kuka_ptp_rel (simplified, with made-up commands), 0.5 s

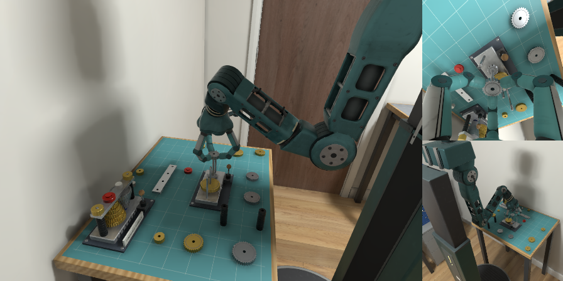R joints 2 0 123 -35 -99 -132, 385 -72 100, 0 0 -100, -46 89 0, 28, tips 0 -23 135, 20 11 135, -19 11 135. Torso joints 723. Base. Camera 287 497 461, 16 -87 -47, -98 -20 3

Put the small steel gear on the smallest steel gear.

PTP_REL {A1 -0.24, A2 -0.52, A3 -1.78, A4 0.09, A5 1.76, A6 1.49}
GRIP(13.1)
SET_index({index_x 0.8, index_y -0.9, index_z -0.2})
SET_middle({middle_x -0.9, middle_y -0.1, middle_z 0.7})
